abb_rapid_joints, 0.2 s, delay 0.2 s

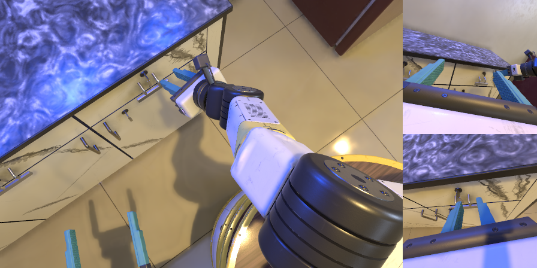R joints -62 53 -46 128 163 31 49, 622 59 875, 70 16 -70, 17 -98 -6, 30. L joints 75 31 3 144 88 80 1, 418 347 994, 93 -34 -10, -33 -94 9, 110. Camera 341 176 1685, 16 -12 -98, -58 -81 0
T_ROB_R: MoveAbsJ [-62.3,53.2,-45.8,127.8,162.8,31.3,49.0], vmax, fine, tool0;
T_ROB_R: g_MoveTo 30.3;
T_ROB_L: MoveAbsJ [74.9,31.1,2.9,144.3,87.8,79.8,1.1], vmax, fine, tool0;
T_ROB_L: g_MoveTo 110.0;

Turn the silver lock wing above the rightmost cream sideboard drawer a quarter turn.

T_ROB_R: MoveAbsJ [-72.5,63.3,-50.2,117.8,164.0,15.2,66.5], vmax, fine, tool0;
T_ROB_L: MoveAbsJ [74.9,31.1,2.9,144.4,87.8,79.8,1.1], vmax, fine, tool0;
